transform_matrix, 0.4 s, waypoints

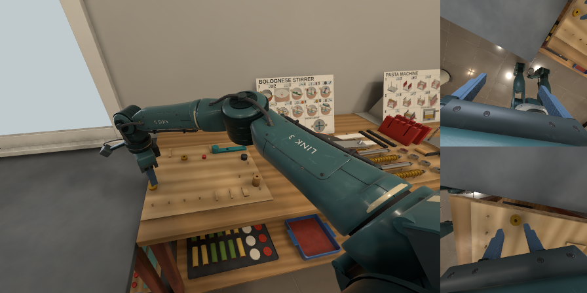R 559 12 70, -1 -1 -100, 98 18 -1, 42. L 291 248 310, 0 0 -100, 0 -100 0, 110. Base. Head -24 36. Camera 109 -35 479, 74 -33 -59, -41 -91 0
right matrix: -0.180 0.984 -0.009 0.559 0.984 0.180 -0.013 0.012 -0.012 -0.011 -1.000 0.070; gripper: 0.042
left matrix: 1.000 0.000 0.000 0.291 0.000 -1.000 0.000 0.248 0.000 0.000 -1.000 0.310; gripper: 0.110
base: 0.000 0.000 0.000
head: -0.419 0.630

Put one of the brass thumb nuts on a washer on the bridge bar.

right matrix: -0.178 0.984 -0.002 0.563 0.984 0.178 -0.012 0.020 -0.012 -0.004 -1.000 0.061
head: -0.421 0.630
